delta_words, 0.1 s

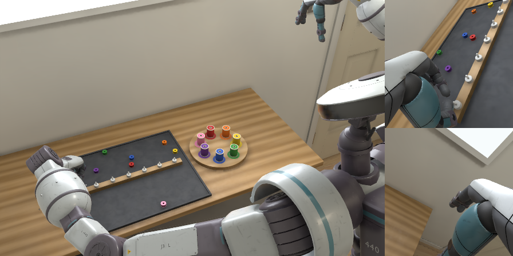R 439 741 1453, 0 100 0, -37 0 93, 119, tips 21 -14 152, 30 130 154, 6 130 155. L -423 1211 1107, 0 100 -1, -25 -1 -97, 0, tips 24 -43 133, 27 -73 135, 9 -54 93. Camera 1272, 0 64 77, 100 -1 0

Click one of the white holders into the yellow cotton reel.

R right 0t500500500 L down 4 near 1 tipaway 0t500500500i500500500m499500500
